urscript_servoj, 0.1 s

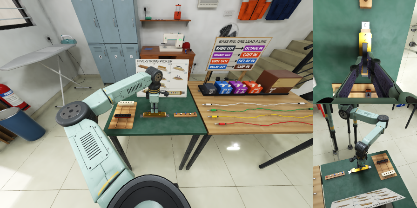R joints -42 95 83 102 84 96 38, 722 -77 59, 0 0 -100, -99 14 0, 11. Torso joints 619. Base. Camera 238 -13 549, 73 -12 -67, -16 -99 0
servoj([-0.7414, 1.6562, 1.4532, 1.7810, 1.4581, 1.6682, 0.6607])
rq_move(231)
set_torso([0.619])
set_base([0.000, 0.000, 0.0000])

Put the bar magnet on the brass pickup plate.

servoj([-0.7445, 1.6472, 1.4643, 1.7888, 1.4685, 1.6585, 0.6579])
rq_move(255)
set_base([0.000, 0.000, -0.0001])
